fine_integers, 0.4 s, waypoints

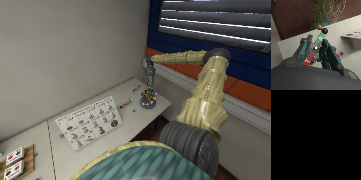R 517 -623 288, -49 41 -77, 64 76 0, 32. Base. Head -42 43. Camera 112 -64 841, 54 -49 -68, -67 -74 0
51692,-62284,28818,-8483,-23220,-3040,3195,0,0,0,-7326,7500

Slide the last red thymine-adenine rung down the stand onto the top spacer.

51768,-62356,23601,-8507,-23252,-3040,2319,0,5,0,-7324,7500
